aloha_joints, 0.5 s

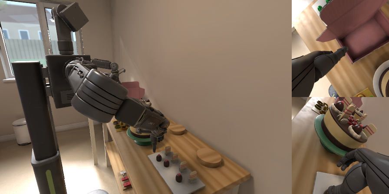R joints 90 100 -126 120 104 -29 -52, 326 -350 69, 0 0 -100, 61 79 1, 44, tips 13 11 105, 20 67 105, 5 68 105, -8 34 55, -18 33 50. L joints 112 72 -119 107 101 -76 116, 454 305 211, -6 -71 -71, -7 -70 71, 11, tips 58 -74 73, 25 -94 100, 5 -101 106, -16 -95 100, -35 -81 87. Torso joints 811. Base. Camera -48 -823 486, 55 79 -27, 82 -57 0
[1.952, 1.256, -2.075, 1.866, 1.764, -1.331, 2.033, 0.14, 0.058, -0.074, 0.073, 0.025, -0.094, 0.100, 0.005, -0.101, 0.106, -0.016, -0.095, 0.100, -0.035, -0.081, 0.087, 1.565, 1.738, -2.197, 2.091, 1.813, -0.506, -0.908, 0.55, 0.013, 0.011, 0.105, 0.020, 0.067, 0.105, 0.005, 0.068, 0.105, -0.008, 0.034, 0.055, -0.018, 0.033, 0.050, 0.811, 0.000, 0.000, 0.000]

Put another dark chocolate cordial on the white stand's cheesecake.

[1.952, 1.256, -2.075, 1.866, 1.764, -1.331, 2.033, 0.13, 0.058, -0.074, 0.073, 0.025, -0.094, 0.100, 0.005, -0.100, 0.106, -0.016, -0.094, 0.101, -0.035, -0.081, 0.087, 1.588, 1.753, -2.185, 2.015, 1.931, -0.563, -1.035, 0.55, 0.013, 0.011, 0.105, 0.020, 0.068, 0.105, 0.005, 0.067, 0.105, -0.008, 0.034, 0.055, -0.018, 0.033, 0.050, 0.811, 0.000, 0.000, 0.000]
